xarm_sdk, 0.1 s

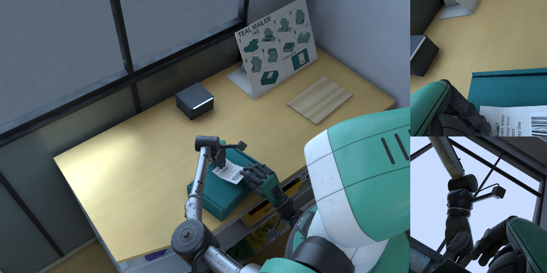R 367 -173 116, 98 -8 -20, 20 -1 98, 17, tips 14 29 125, 21 62 125, 4 61 125, -13 62 122, -27 64 109. L 468 -181 88, -19 6 -98, -49 86 15, 0, tips 14 -39 124, 22 -47 125, 4 -47 123, -12 -48 120, -28 -53 109. Base. Camera 52 464 1205, 38 -50 -78, -80 -60 0
right.set_servo_cartesian([367.4, -173.1, 116.0, 101.5, 0.3, 85.2])
right.set_gripper_position(152)
right.move_thumb(14.4, 29.3, 124.7)
right.move_index(21.0, 61.6, 125.1)
right.move_middle(4.1, 61.4, 125.1)
right.move_ring(-12.9, 62.5, 121.6)
right.move_little(-27.1, 63.7, 109.4)
left.set_servo_cartesian([467.7, -181.2, 88.0, 171.1, -7.8, -149.2])
left.set_gripper_position(0)
left.move_thumb(13.6, -38.8, 124.2)
left.move_index(21.6, -47.2, 124.5)
left.move_middle(4.3, -46.7, 122.7)
left.move_ring(-12.1, -47.9, 120.1)
left.move_little(-27.9, -52.6, 109.5)
base.move(0.0, 0.0, 0.0)

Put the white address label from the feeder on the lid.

right.set_servo_cartesian([358.2, -172.3, 115.3, 101.6, 0.3, 85.3])
right.set_gripper_position(107)
right.move_thumb(15.0, 34.6, 123.5)
right.move_index(20.9, 61.2, 125.1)
right.move_middle(4.2, 60.8, 125.1)
right.move_ring(-12.4, 61.9, 121.7)
left.set_servo_cartesian([468.6, -179.1, 82.0, 170.7, -8.0, -149.0])
left.move_thumb(15.6, -51.3, 120.2)
left.move_index(21.6, -46.2, 123.5)
left.move_middle(4.3, -47.7, 123.7)
left.move_ring(-12.6, -51.0, 121.6)
left.move_little(-27.7, -52.9, 109.4)
base.move(-0.1, -0.2, 0.0)
